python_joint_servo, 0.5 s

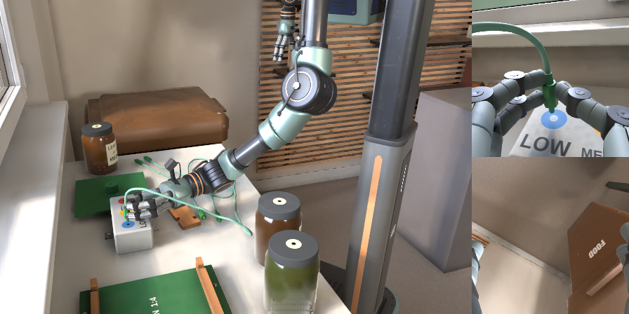R joints -51 146 112 118 -23 -58, 428 -365 255, 0 0 -100, 0 100 0, 126, tips 0 -75 146, 12 74 147, -12 74 147. L joints -21 26 64 -81 -61 -139, 281 667 100, 37 93 -6, 91 -38 -14, 6, tips 0 12 143, 12 -12 144, -12 -12 146. Torso joints 881. Base. Camera -359 1209 604, 50 -76 -42, -84 -55 1
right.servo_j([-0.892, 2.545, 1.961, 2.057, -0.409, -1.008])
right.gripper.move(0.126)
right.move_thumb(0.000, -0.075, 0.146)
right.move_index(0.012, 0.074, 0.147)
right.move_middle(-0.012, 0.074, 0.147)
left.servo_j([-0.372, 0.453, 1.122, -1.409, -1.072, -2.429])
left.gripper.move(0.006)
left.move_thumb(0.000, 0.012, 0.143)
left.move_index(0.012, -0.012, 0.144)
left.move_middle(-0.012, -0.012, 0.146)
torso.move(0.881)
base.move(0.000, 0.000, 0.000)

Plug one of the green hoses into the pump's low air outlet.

left.servo_j([-0.343, 0.438, 1.068, -1.436, -1.057, -2.402])
left.gripper.move(0.000)
left.move_thumb(0.000, -0.017, 0.125)
left.move_index(0.012, 0.010, 0.133)
left.move_middle(-0.012, 0.016, 0.132)
